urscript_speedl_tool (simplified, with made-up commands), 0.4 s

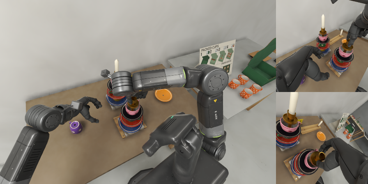R 33 520 397, 1 100 -1, 59 0 80, 30, tips 14 23 124, 24 68 125, 7 69 125, -10 41 58, -22 41 53. L -127 535 316, 57 82 5, 9 0 -100, 60, tips 15 -9 124, 24 -84 126, 7 -84 125, -10 -41 66, -21 -39 59. Base. Camera 786, 8 76 64, 99 -10 0

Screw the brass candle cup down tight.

right: speedl(in_tool([-0.001, -0.001, -0.001, 0.00, -0.01, -1.83]), a=5)
right: rq_move(167)
right: set_thumb([0.003, -0.001, 0.000])
right: set_index([0.000, 0.004, 0.000])
right: set_middle([0.000, 0.003, 0.000])
right: set_ring([0.000, -0.005, 0.010])
right: set_little([0.001, -0.003, 0.007])
left: speedl(in_tool([0.001, 0.001, 0.000, 0.00, 0.00, 0.00]), a=5)
left: rq_move(96)
left: set_thumb([0.000, 0.000, 0.000])
left: set_index([0.000, 0.000, 0.000])
left: set_middle([0.000, 0.000, 0.000])
left: set_ring([0.000, 0.000, 0.000])
left: set_little([0.000, 0.000, 0.000])
set_base([0.000, 0.000, 0.000])
